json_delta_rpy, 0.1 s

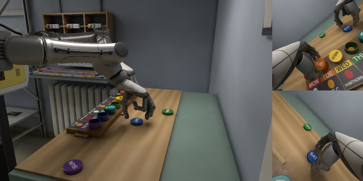R 722 40 905, 0 -1 -100, 95 32 0, 59, tips 12 13 134, 25 88 136, 7 89 135, -11 44 71. L 592 249 931, 0 0 -100, -100 -5 0, 42, tips 14 -20 134, 26 -79 135, 7 -78 135, -11 -46 60. Base. Camera 948 -630 1208, -31 91 -28, 95 32 0

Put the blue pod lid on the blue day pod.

{"right": {"position": {"x": 0.1, "y": 0.0, "z": -5.4}, "grip": 0.56, "middle": {"middle_x": -0.2, "middle_y": -1.5, "middle_z": 0.7}}, "left": {"position": {"x": 0.1, "y": 0.0, "z": -1.6}, "grip": 0.26}}
